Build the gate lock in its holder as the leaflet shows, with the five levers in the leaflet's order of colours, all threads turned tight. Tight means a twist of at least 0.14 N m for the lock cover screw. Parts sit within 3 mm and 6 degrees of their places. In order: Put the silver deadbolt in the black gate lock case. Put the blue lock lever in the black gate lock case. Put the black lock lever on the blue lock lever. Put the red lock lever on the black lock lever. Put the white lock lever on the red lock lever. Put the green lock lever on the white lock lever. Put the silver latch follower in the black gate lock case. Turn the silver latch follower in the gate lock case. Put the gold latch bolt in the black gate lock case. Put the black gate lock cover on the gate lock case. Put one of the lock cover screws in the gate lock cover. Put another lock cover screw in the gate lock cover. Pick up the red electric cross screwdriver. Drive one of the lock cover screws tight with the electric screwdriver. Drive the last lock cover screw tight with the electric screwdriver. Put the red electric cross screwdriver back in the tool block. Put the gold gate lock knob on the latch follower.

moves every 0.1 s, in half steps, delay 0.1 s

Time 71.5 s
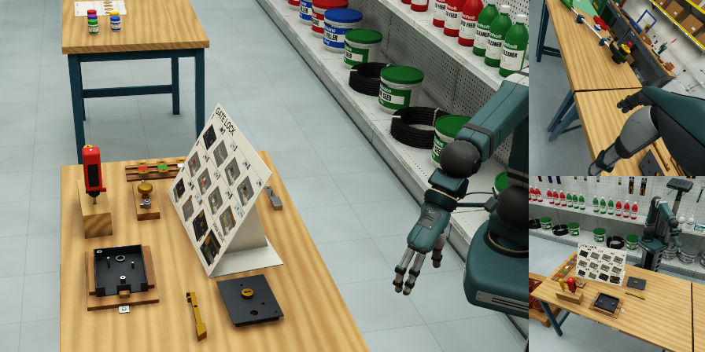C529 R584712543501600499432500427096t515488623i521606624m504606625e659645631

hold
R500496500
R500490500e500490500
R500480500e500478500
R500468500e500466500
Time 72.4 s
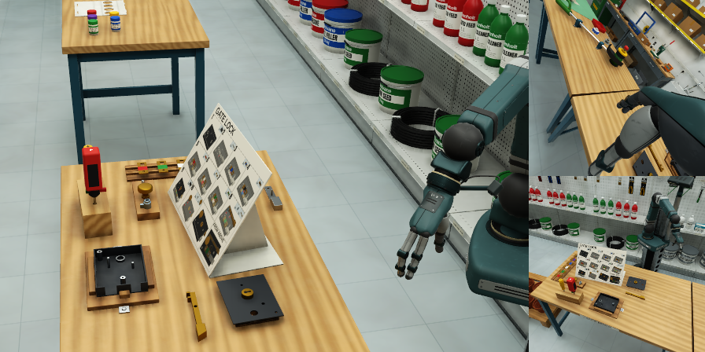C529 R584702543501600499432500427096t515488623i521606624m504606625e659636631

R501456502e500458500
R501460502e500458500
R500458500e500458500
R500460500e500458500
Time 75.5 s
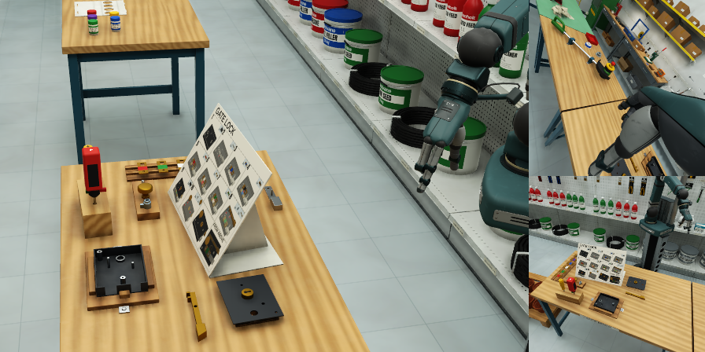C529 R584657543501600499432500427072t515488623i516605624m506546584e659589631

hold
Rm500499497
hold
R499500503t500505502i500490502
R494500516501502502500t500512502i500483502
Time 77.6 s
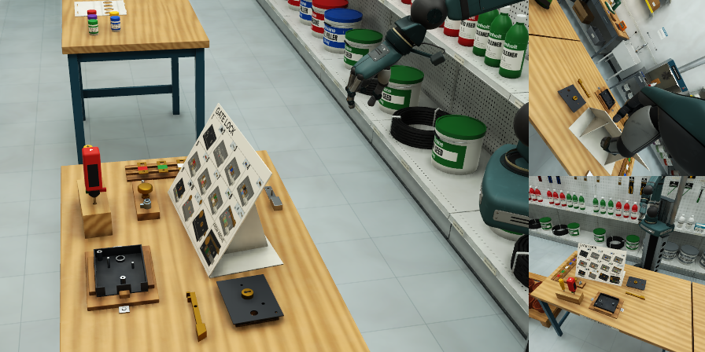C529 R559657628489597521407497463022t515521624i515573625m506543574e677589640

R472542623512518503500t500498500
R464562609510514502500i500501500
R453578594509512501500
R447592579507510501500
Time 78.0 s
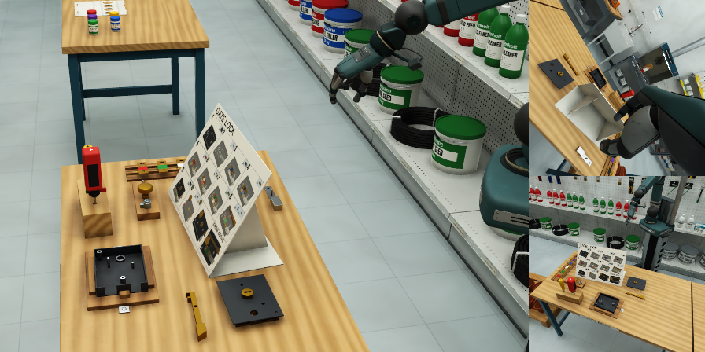C529 R553667651490595529404498474026t515519624i515575626m506544574e670588638

R444598567505508502500
R444600563505506502500
R444598563504506500500
R444600563504506500500
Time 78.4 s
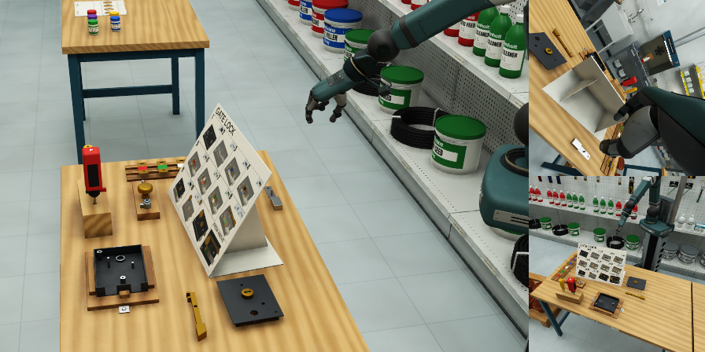C529 R540690667492594533402499480026t515518624i515575626m506544574e644591643

R447600564505506502500
R450598565505506502500
R450598567504506500500
R451598569504506500500
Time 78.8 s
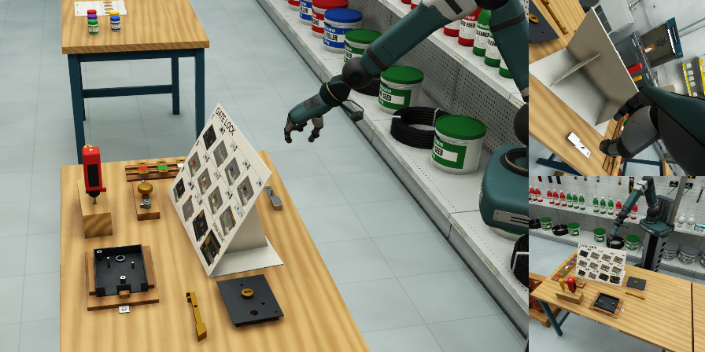C529 R530708678493593535401499484026t515518624i515575626m506544574e628598649

R454598570504506500500
R456598571505506502500
R457598573505506502500
R461594571504506500500
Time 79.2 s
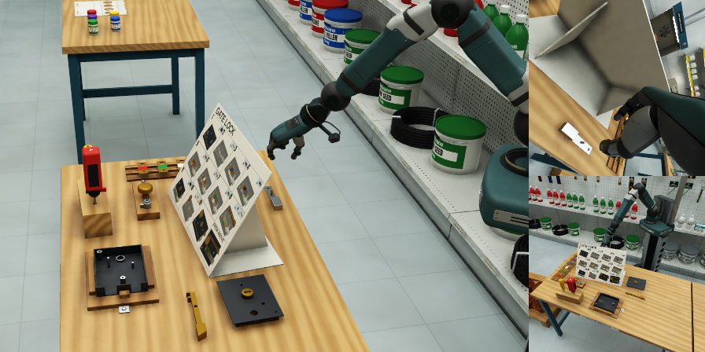C529 R521728693495592538401500488026t515518624i515575626m506544574e610612658

R466586567504506500500
R474566550
R484542533503502501500
R492520517
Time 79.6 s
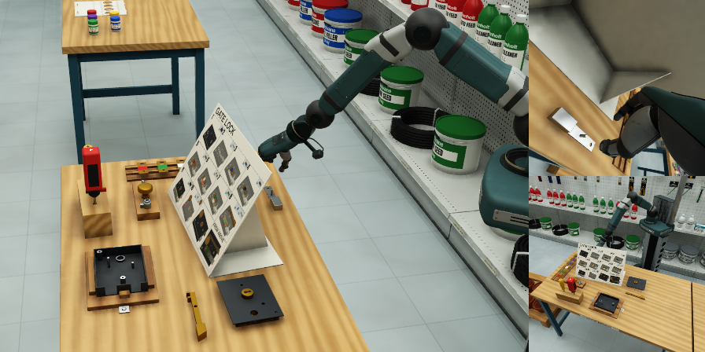C529 R514744705497592540400500491026t515518624i515575626m506544574e600628667

hold
hold
hold
R505512487503496501500
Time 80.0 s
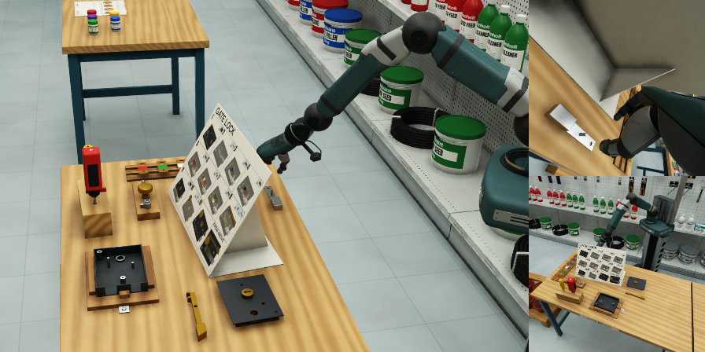C529 R514746707497591540400500491026t515518624i515575626m506544574e598631668

R512526473507490501500
R521544456510484502500
R524556449512482502500
R521558456512484502500
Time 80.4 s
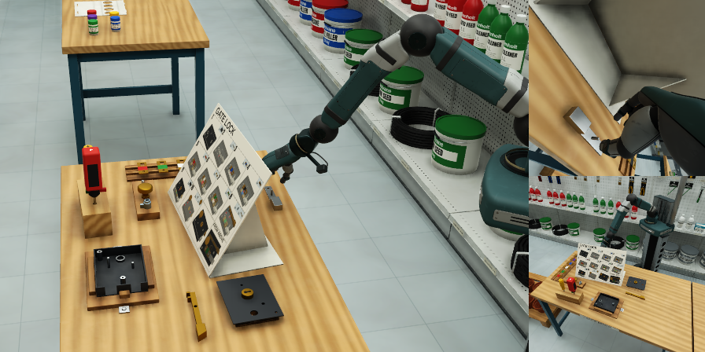C529 R517752700492589545401500483026t515518624i515575626m506544574e597632666

R513554470507488501500
R506542484
R504530494
R502516499500500500500
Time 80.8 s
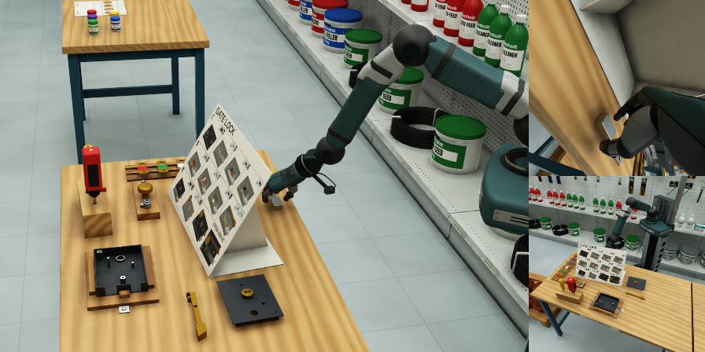C529 R519762695488587548403500477026t515518624i515575626m506544574e593638665

hold
hold
Rt500505500i500494500
hold
Rt500505500i500494500
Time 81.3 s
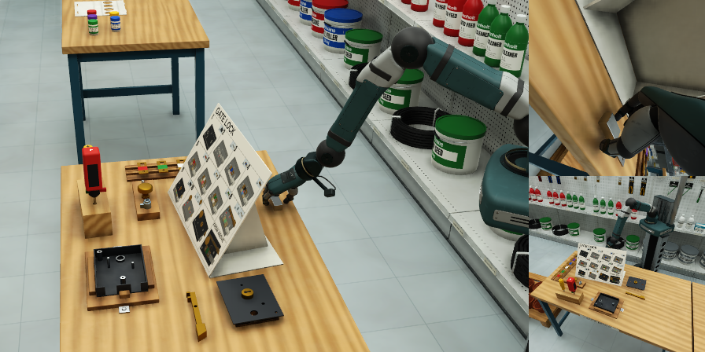C529 R519764695488587548403500477023t515520624i515573626m506544574e593639665

Rt500505500i500494500
Rt500504500i500494500
Rt500504500i500494500
Rt500504500i500493500
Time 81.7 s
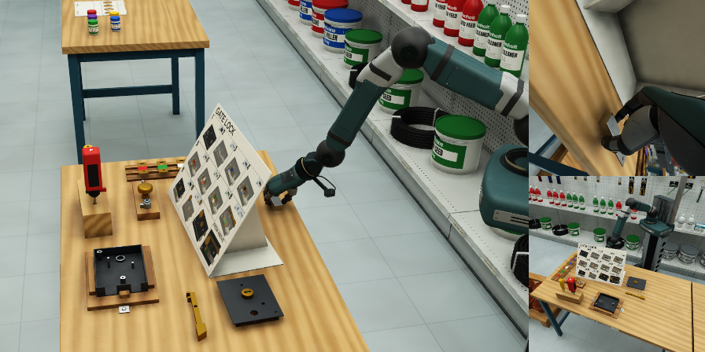C529 R519764695488587548403500477014t515526624i515566626m506544574e593639665

Rt500505500i500498500
Rt500501500i500497499
Rt500504499i501494498m500500499
Rt501508498i502489497m500500497
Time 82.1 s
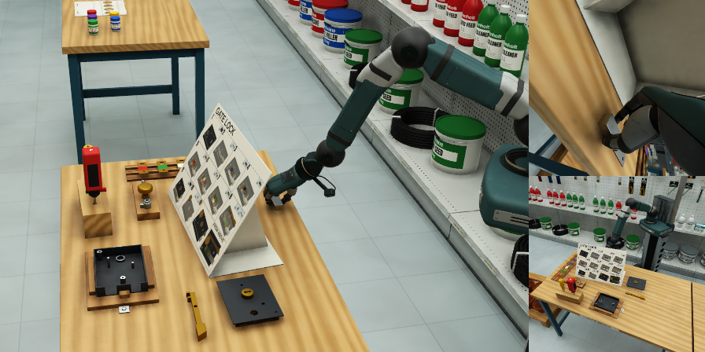C529 R519764695488587548403500477012t515527625i515564626m506544574e593639665

hold
Rt501509498m500500497
Rm500500497
Rm500500497
Rm500500497
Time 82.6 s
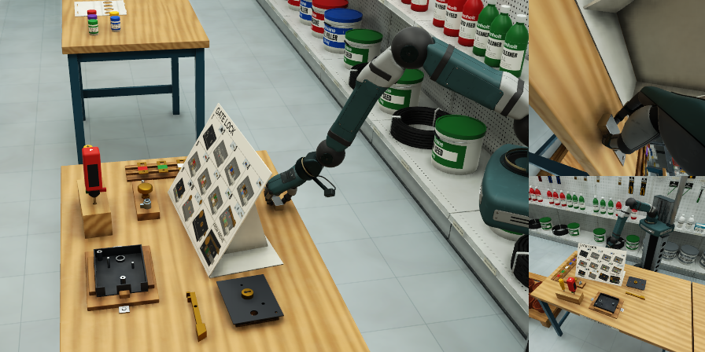C529 R519764695488587548403500477011t515528625i516562626m506544569e593639665

hold
R500500500498502501500m500500497
R498500501491510499500
R497498503480520498500
R496498506468534496500m500500497
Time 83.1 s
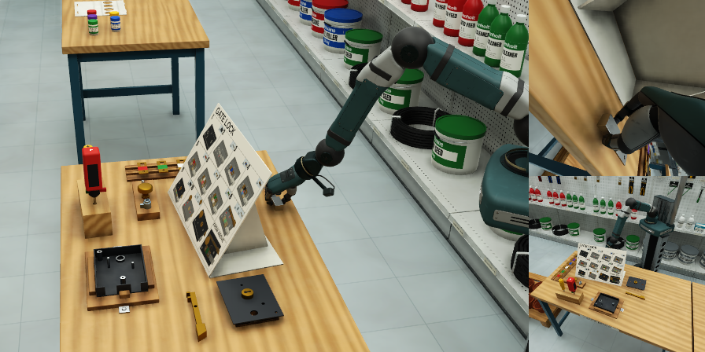C529 R519764695491589545402499481011t515528625i516562626m506544566e593639665

R497498508460544498500
R498496510457550501500
R499498509459554505500
R499498509460554508500
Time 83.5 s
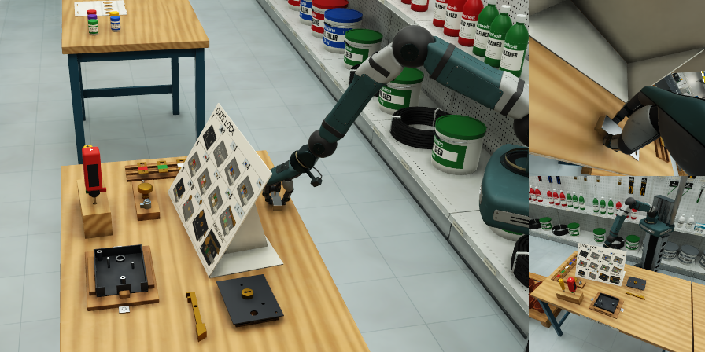C529 R519764696501598518401499514011t514528625i516562626m506544563e593639667

R502500510462556512500t504509498m500501499
R504500509463556516500
R505500507465554519500
R507502506467554525500
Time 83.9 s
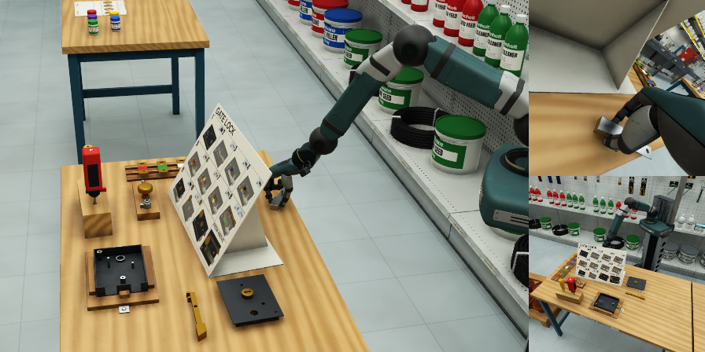C529 R519764696493599491415499553011t515527625i516562626m506545563e594639669

R509502507468550527500
R509502505475540524500
R506502504482528519500
R503500501489516511500
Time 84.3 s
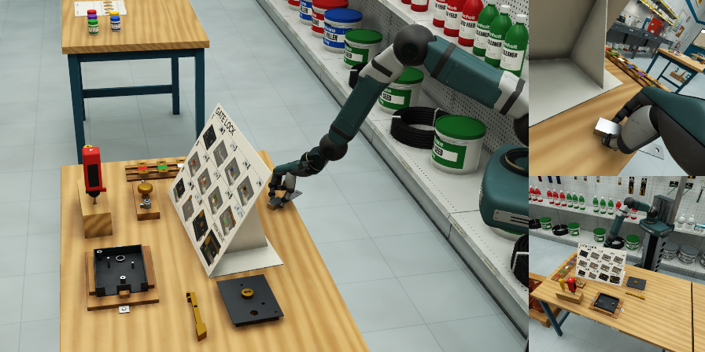C529 R519764696471593476437500578011t516527625i516562626m506545562e595639671

hold
hold
R500500500503496497500t501507498i500494498
R499498498506492493500t500502500i500498500
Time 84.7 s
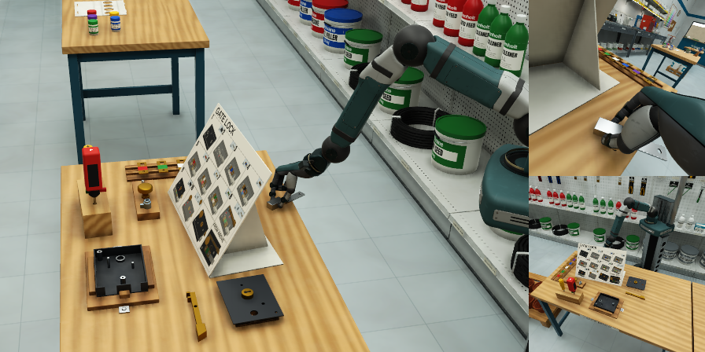C529 R519764697467591475440500580011t516527625i516562626m506545562e595640671

R499498498508488492500t499499500i500501500
R498498496509486490500t499497500i500503500
R497500497507486491500t499497500i500504500
R497500497506490493500t500497500
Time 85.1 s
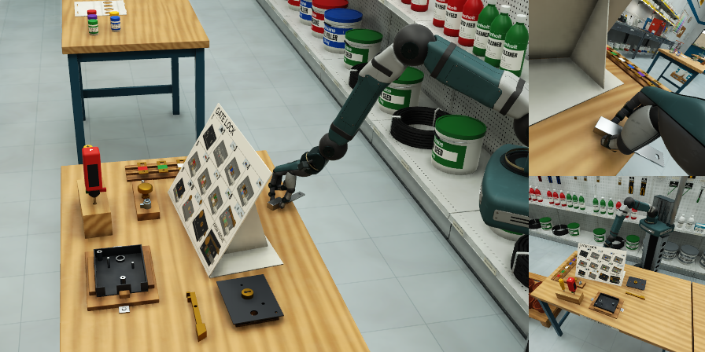C529 R519764696476595478433500574016t516524625i515565626m506545562e595639670

R499500498503494497500t500500499i500503500m500499503
Rt500501500m500498507
Rt500502500m500498508
R500500500500500500500m500498505
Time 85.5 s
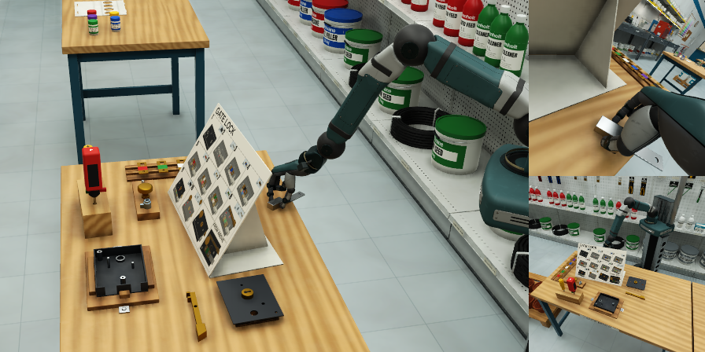C529 R519764696478595479431500572016t516524625i515568626m506543567e595639670

Rt499506500i500494500m500501506
Rt499506500i500494500
Rt499506500i500494500
Rt500502499i500498499
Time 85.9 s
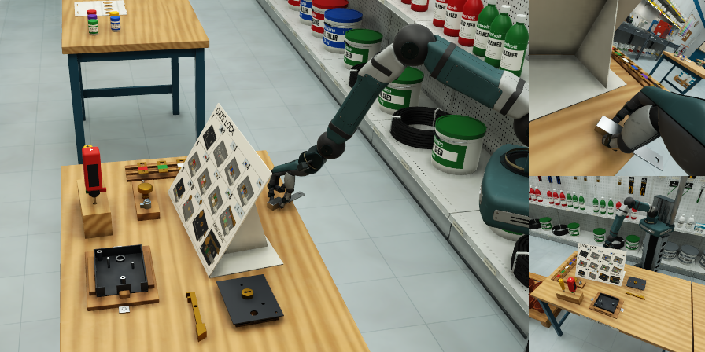C529 R519764696478595479431500572011t515528625i515565626m507543574e595639670

Rt501513496i502487496m500500499
Rt502524491i504476490m500500497
Rt503532487i505469486
Rm500500497
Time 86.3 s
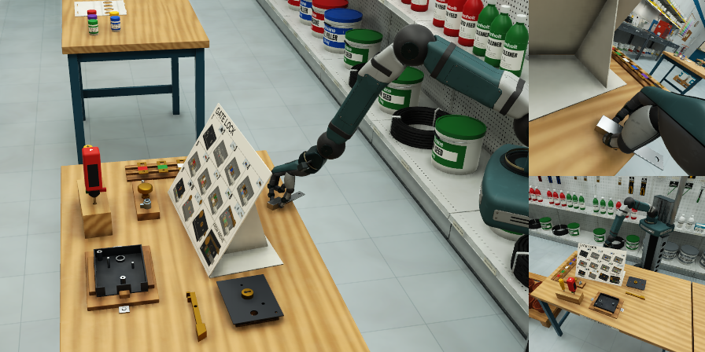C529 R519764696478595479431500572009t515530624i515563625m507544572e595639670

Rt503530488m500500497
Ri504470486m500500497
Rt504529488m500500497
Rt505526490i503473488m500500497
